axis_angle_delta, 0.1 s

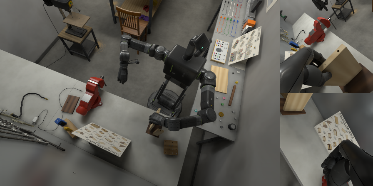R 398 -331 332, 10 -14 -98, 82 58 0, 0, tips 21 44 80, 18 47 124, 6 44 74, -10 40 66, -23 39 60. L 522 63 352, 0 0 -100, -1 100 0, 8, tips 15 -41 124, 19 -66 125, 4 -63 125, -12 -60 121, -28 -61 109. Base. Camera 785 110 1380, -33 -24 -91, -57 82 -1

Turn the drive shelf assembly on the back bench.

right position: 0.2 -0.2 -0.1; rotation: 0.79 0.39 -0.47 0.1; thumb: 0.1 -0.1 0.0; index: 0.0 0.1 0.1; middle: 0.0 0.0 0.0; ring: 0.0 0.0 0.0; little: 0.0 0.0 0.0
left position: 0.2 -0.2 0.1; rotation: 0.91 -0.34 -0.25 0.1; gripper: 0.0; thumb: 0.1 -4.0 -2.6; index: 0.1 2.5 -1.0; middle: 0.1 1.3 -0.5; ring: 0.1 0.6 -0.2
base: 0.0 0.0 0.0
